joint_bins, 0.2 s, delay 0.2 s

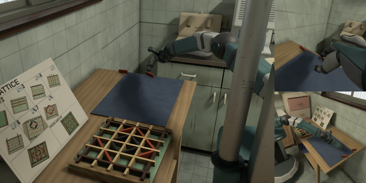R joints -44 64 51 14 44, 639 599 83, -4 54 -84, 98 17 7, 15, tips 15 26 125, 15 68 126, 6 44 74. Torso joints 545. Base. Camera -722 232 662, 85 26 -45, 30 -95 1

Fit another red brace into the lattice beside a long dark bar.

128 127 129 127 128 39 128 128 128 128 128 128 128 128 128 128 150 128 128
